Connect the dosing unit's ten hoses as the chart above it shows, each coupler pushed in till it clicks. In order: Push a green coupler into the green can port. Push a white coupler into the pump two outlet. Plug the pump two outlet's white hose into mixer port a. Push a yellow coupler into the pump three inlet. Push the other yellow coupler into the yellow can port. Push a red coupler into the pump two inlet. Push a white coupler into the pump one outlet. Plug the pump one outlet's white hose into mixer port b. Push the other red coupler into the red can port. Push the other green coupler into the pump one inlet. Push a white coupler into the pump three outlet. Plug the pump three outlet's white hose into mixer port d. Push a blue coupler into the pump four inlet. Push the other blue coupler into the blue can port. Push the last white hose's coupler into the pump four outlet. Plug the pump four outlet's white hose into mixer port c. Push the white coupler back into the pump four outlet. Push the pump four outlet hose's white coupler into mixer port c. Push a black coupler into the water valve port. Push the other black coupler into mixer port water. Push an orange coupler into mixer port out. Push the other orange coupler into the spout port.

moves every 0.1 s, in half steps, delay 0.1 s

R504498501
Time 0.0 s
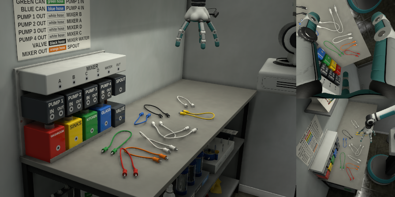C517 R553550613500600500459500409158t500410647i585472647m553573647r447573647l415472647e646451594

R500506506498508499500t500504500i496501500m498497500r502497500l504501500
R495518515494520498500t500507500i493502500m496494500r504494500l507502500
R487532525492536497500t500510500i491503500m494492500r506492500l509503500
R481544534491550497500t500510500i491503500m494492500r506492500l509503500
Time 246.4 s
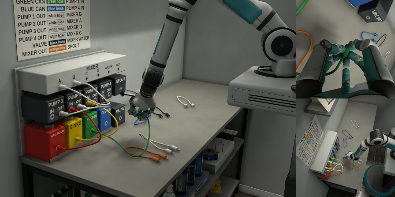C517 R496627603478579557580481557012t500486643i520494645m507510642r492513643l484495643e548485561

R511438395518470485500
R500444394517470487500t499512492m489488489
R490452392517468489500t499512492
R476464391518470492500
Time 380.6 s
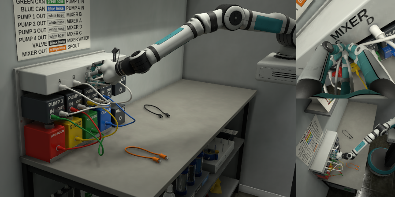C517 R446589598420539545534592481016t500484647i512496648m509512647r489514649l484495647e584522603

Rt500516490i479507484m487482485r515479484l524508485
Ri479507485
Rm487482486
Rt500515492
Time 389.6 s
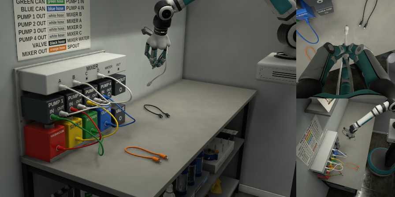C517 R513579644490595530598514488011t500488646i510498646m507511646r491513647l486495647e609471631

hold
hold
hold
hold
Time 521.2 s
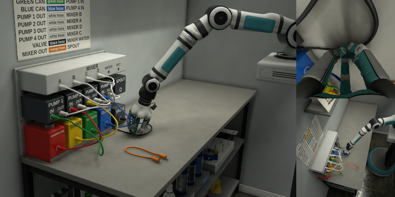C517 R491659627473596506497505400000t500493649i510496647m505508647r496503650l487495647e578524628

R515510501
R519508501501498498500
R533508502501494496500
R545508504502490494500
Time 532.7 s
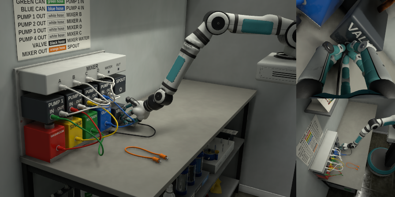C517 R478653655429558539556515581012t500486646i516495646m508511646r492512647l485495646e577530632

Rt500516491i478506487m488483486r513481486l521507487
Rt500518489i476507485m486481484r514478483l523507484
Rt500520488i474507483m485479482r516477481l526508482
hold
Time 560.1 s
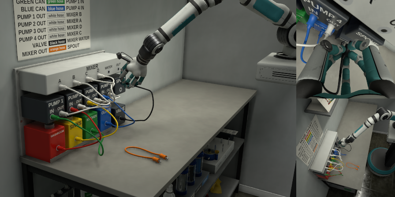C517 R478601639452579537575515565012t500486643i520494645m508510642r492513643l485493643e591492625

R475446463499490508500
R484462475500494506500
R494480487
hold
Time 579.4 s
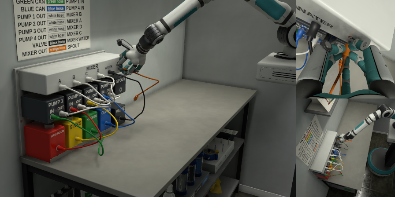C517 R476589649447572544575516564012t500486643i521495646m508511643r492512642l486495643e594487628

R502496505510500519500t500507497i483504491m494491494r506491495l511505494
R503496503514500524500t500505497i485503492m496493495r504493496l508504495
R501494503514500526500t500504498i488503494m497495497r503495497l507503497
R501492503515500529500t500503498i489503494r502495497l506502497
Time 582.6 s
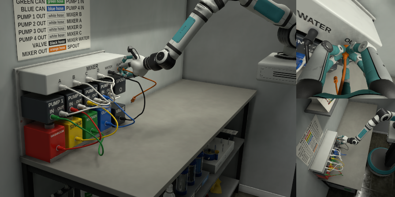C517 R474589650423531556563531571011t500487643i512497642m507511643r492512643l487495643e590494624

hold
R501498504t500516490i479506485m487479483r514479482l524509483
R509498499t500503497i493501495m496492494r505492493l509504494
R510498497t500489502i509496503m506507502r495506501l492498502
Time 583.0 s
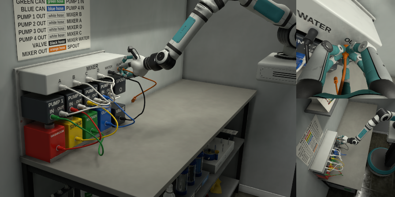C517 R474589650423530556563531571011t500487643i513497642m507511643r492512643l487495643e590494624

R509498499t500486503i514495504m509512503r492511503l486497503
R509496499t500485504i515495505m510513504r491512504l485497504
Rt500493502i509497503m506508503r494507503l487497503
Ri503499501m502503501r498502501l491498502
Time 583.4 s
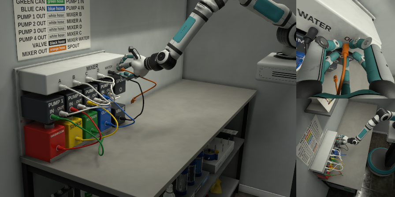C517 R475589650423531556564531571039t500472647i526492646m516522646r484522646l474492646e590493624

Rt500501500
Rm500499500
Rl499500500
Rl501500500
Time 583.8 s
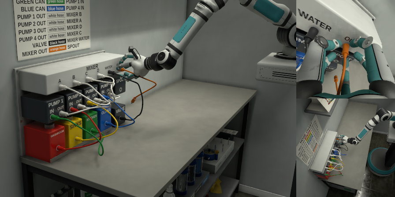C517 R475589650423531556564531571041t500472647i527491647m517523647r483523647l468490648e591493624

Rl502501500
Rl503501500
Rl503501499
Rl503501499
Rl503500499
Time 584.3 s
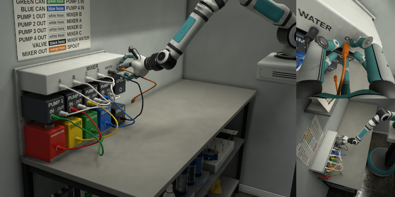C517 R475589650423531556564531571040t500472647i527491647m517522647r483523647l471491647e591493624

R507492498t500498500i502499500m501502500r499502500l500499500
R519478490t500494500i505498500m503505500r497505500l495498500
R533460480t500493500i507498500m504506500r496506500l492497500
R549438471496500501500l492497500
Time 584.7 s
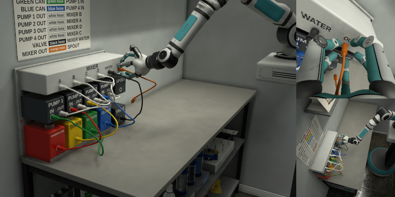C517 R478587648423531556564531571047t500468647i530490647m519525647r482526647l470490647e592491623

R555424473487504502500i503499500m502503500
R549424494466512505500r499501500l499500500
R539440514446518508500
R532468529436522506500
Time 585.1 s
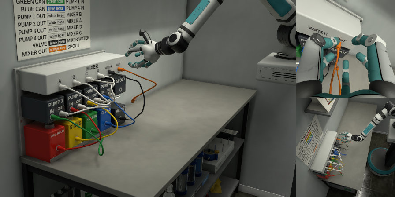C517 R488572644425538554566545560055t500465647i534489647m521529647r479529647l465488647e604477623

R530498534437524503500
R529518532439528503500
R528530527441530504500
R525530526442532507500
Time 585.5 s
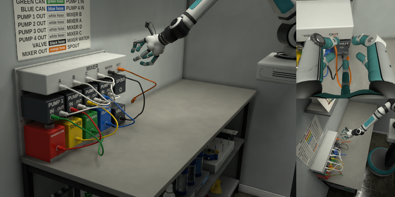C517 R494573651433559544571567519056t500465647i534489647m521529647r479529647l465489647e613469629

R523526525444536507500
R523526523444538507500
R526530527444536507500
R533540533444534507500
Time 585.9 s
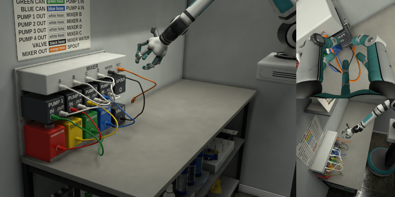C517 R499581655439572533565569470056t500465647i534489647m521529647r479529647l465489647e614468634

R539554540443528505500
R541576545446512502500
R540592547448504502500
R534592536445510504500
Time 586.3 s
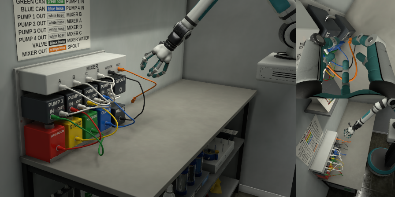C517 R507595664441580511556550434056t500465647i534489647m521529647r479529647l465489647e613469642

R522580521443522505500
R509560510447534506500
R503540503450538507500
R496528499457538508500
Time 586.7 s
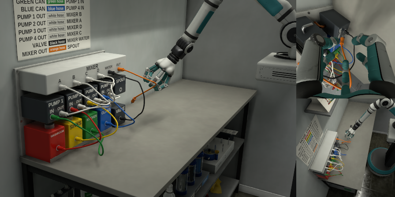C517 R510611667437577490538520410056t500465647i534489647m521529647r479529647l465489647e605478654

R492522499461536507500
R487520495462534505500
R484520492463532508500
R476522489464528510500
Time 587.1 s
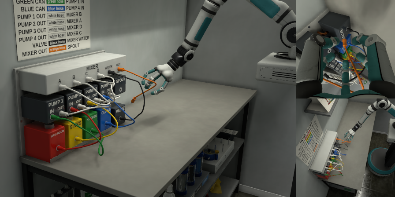C517 R507616666430570486511491401056t500465647i534489647m521529647r479529647l465489647e600484657

R473520488465524513500
R474518489472518513500
R484512492479512510500
R493504495
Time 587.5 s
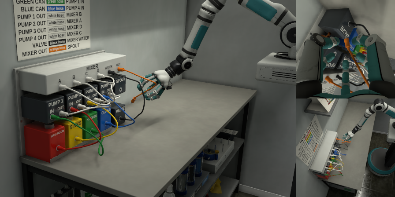C517 R500621663421559483497469405056t500465647i534489647m521529647r479529647l465489647e595492659

hold
hold
R487510502
R470522502
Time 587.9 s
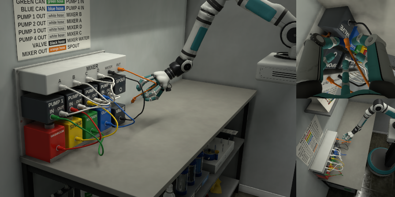C517 R499622663420558483496466406056t500465647i534489647m521529647r479529647l465489647e593494659

R466522494499500502500
R473516486t500502500i498501500m499499500r501498500l502501500
R479512482t500505500i495502500m497496500r503496500l505502500
R483508481502502501500t500505500r503496500
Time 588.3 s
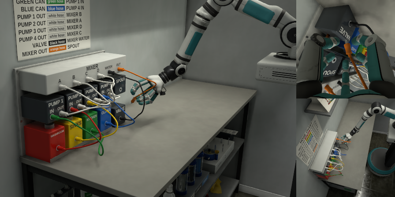C517 R492627661420557482496466406054t500466647i533489647m521529647r479528647l466489647e589500658

R491502488t500501500i499500500m499499500r501499500l501500500
Rt500505498i494502498m496495498r504495498l506502498
Rt500501500i498500500m499498500r501499500l502501500
Rt500501500i499500500m500499500r501499500l501500500
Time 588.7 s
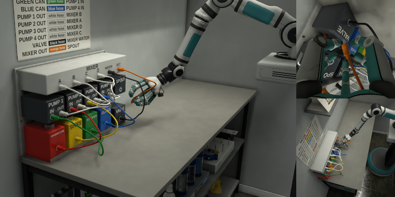C517 R490628659420558483496467406043t500471646i528491646m518524646r483524646l471491646e588502656

R502498501t500503501i497501501m499498501r502498501l502501501
Rt500505500i496501500m497497500r502496500l504501500
Rt500505500i495502500r503496500
Rt500505500i495502500m497496500r503496500l505501500
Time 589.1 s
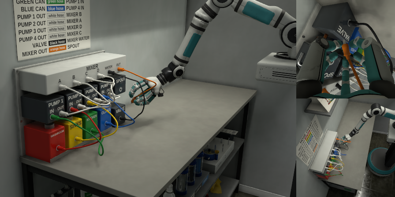C517 R489628659420558483496467406037t500475647i525492647m516522646r484521647l474492646e588502656

Rt500505500i495502500m498496500r503496500l504501500
Rt500505500i495502500m498496500r503496500l504501500
Rt500505500i495502500m497496500r503496500l505502500
Rt500505500i495502500m497496500r503496500
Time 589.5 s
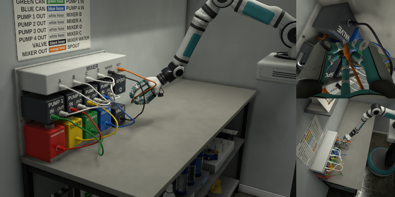C517 R489628659420558483496467406026t500481647i520494647m513518647r488517647l479493646e588502656

Rt500505500i495502500m497496500r503495500l505502500
Rt500505500i494502500m497496500r501499500l505502500
Rt500500499i499500499m500500499l505502500
Rt500499499l505502500
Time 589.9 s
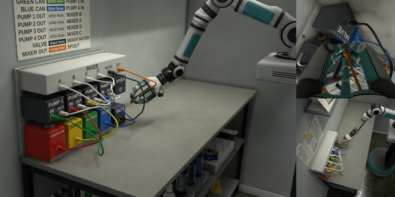C517 R489628659420558483496467406019t500485648i516495648m511515648r489515648l484495647e588502656

Rl505502500
Rl506502500
Rt500502499i496501498m498498499r503496498l503501498
Rt500506497i490503495m494493496r506491494l508502494
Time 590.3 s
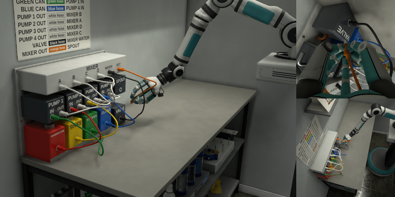C517 R489628659420558483496467406021t500484646i517495647m512516647r489515647l488496648e588502656

Rt500510495i485505492m491488493r509487491l513504490
Rt500509495i484505491m490488492r510487491l515505490
hold
Rl514506491
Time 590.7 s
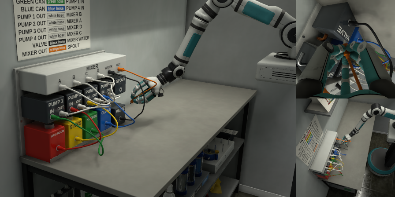C517 R489628659420558483496467406015t500487645i515495646m511514646r490512646l489496646e588502656

Rr510489492
hold
R504496501499498502500t500510495i482506489m489486490r512486490l517507489
R503486499505494508500t500517489i472509479m483478481r518478481l526510479
R501474498513492516500t500520486i468510474m480474476r520474476l530511474
R498458493521488525500t500520486r521474476
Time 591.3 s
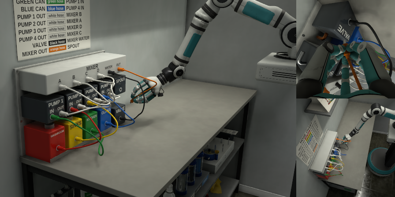C517 R489627659419556483498468405014t500488645i514495646m511514646r490512646l490496646e588502656

R499448491529486532500
R499442491536486536500i468511474r521475476
R497444490541486540500m479476477
R493460489543490539500
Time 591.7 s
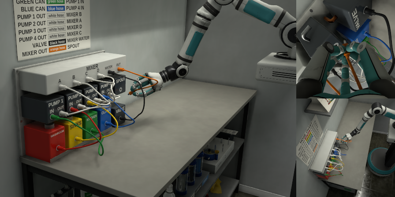C517 R488616657410540485513490401013t500488644i514495646m511513645r491511645l490496645e589499655

R494480487545492535500
R493506485543496533500
R493526485537498526500
R497530486529500519500
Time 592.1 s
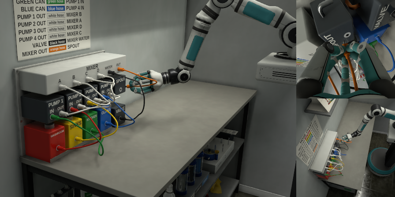C517 R486611654403520489517528405013t500489644i514495646m511513645r490511645l490496645e586504653

R499520491520500514500i469510475m480475477r520474475l530510474
R501510496510500508500
hold
hold
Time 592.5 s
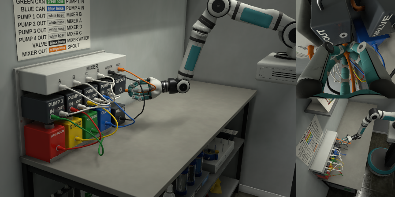C517 R485616652401512491513544411013t500488644i514495646m511513645r490511645l490496645e582513651

hold
R502498501502500501500t500521485i467511473m480474475r521473474l531512472
R499498502502502501500i467511472m479474474r522473473l532512471
R499498502502502501500
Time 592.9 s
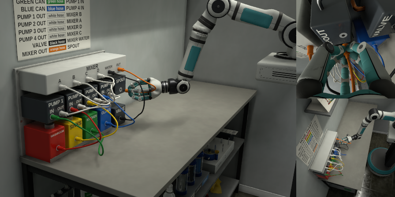C517 R485616652401511492513545412013t500489644i514495646m511513645r490511645l490496645e582513651

R499496502504502501500
R499496502504502501500
R499498502504502499500
R499498502504502499500
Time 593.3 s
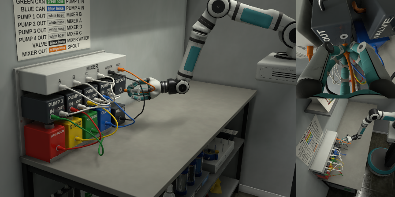C517 R484616653401511493511547412013t500489644i514495646m511513645r490511645l490496645e582513650

R499496502504502501500
R499498504504502501500
R499498504
R499498502502502501500
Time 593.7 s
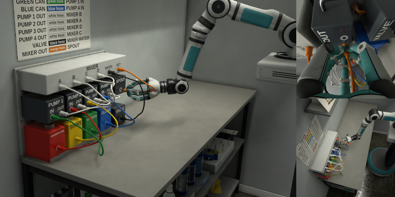C517 R483616653401511495510550414013t500489644i514495646m511513645r490511645l490496645e582514650

R499498502504504501500
R497498503
R494496504
R495496507
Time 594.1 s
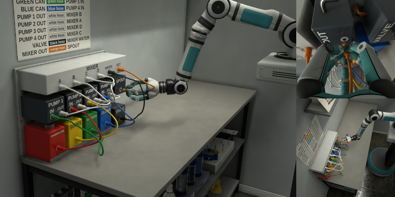C517 R481616654401511497508551414013t500489644i514495646m511513645r490511645l490496645e582514649

R495498507
R493498506
R494498504
R493498506
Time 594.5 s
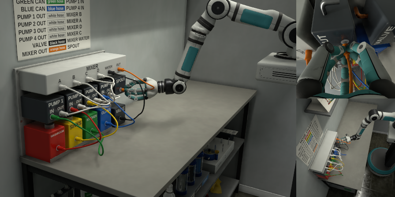C517 R480616655401511497508551414013t500489644i514496646m511513645r490511645l490496645e582515649

R491496507
R491496507
R491496507
R488496509
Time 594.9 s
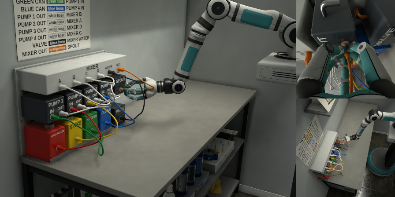C517 R479616655401511497509551414013t500489644i514496645m510513645r490511645l490496645e582515650

R485496512
R485494512
R487494512
R490494511
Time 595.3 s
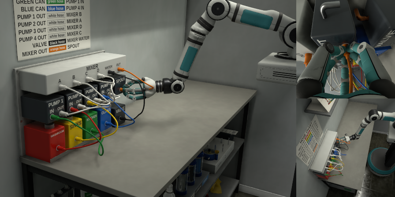C517 R478616656401511496509551414013t500489644i514496645m510513645r489511645l490497645e581516650

R488494510500502500500
Rm480472474r523473472l532510472
hold
hold
R499496504t500510494i482505489m489485489r513485488l518506488
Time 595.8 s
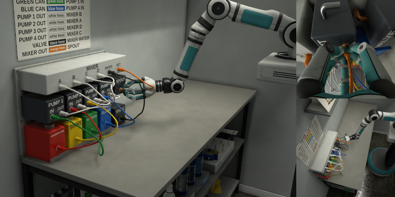C517 R478616656401512497509551415012t500490643i513497645m510514645r489511646l490497645e582516651

R507496498500500500500t500499500i499500500m499500500r500499500l501500500
R510498497i501500500m499500500r500501500l499500500
Rm500500499
Rt500500499i500500499m500500499r501500499l500500499
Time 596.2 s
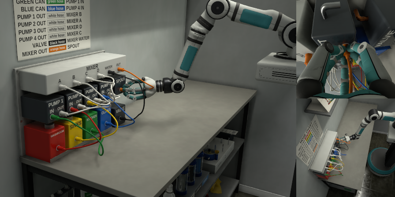C517 R478616656401512497509551415017t500488644i515497646m511516646r487513647l488496646e582515650

Rt500499499i501500499m500500499r501500499l500500499
Rt500495500i505498500m502503500r498503499l496499499
Rt500488501i509496500m506508500r496508499l487496499
Rt500487502i510496501m506508501r496510500l485495500
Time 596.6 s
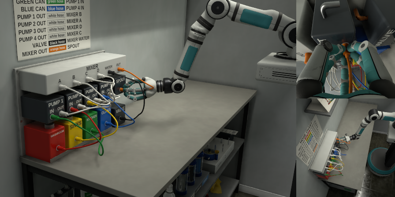C517 R479616656401512497509551415022t500485644i518496645m513517646r486514646l485495645e582515650

Rt500490502i507497501r498507501l490496501
Ri504498501m501502501
Rt500497501i503499500r499502500l498499501
Ri502499501r499501500
R509494505
